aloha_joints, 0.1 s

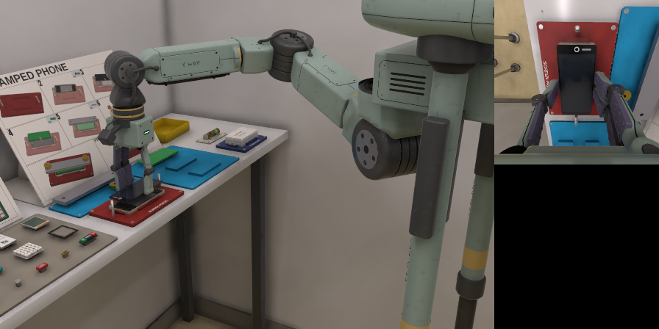R joints 30 106 -90 95 -74 89 -36, 725 170 872, 0 0 -100, 98 18 0, 53. Torso joints 597. Base. Camera -131 837 1332, 59 -72 -37, -78 -63 -2
[0.523, 1.854, -1.569, 1.662, -1.287, 1.550, -0.620, 0.44, 0.597, 0.000, 0.000, 0.000]

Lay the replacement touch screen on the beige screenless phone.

[0.523, 1.842, -1.581, 1.670, -1.300, 1.536, -0.620, 0.40, 0.597, 0.000, 0.000, 0.000]
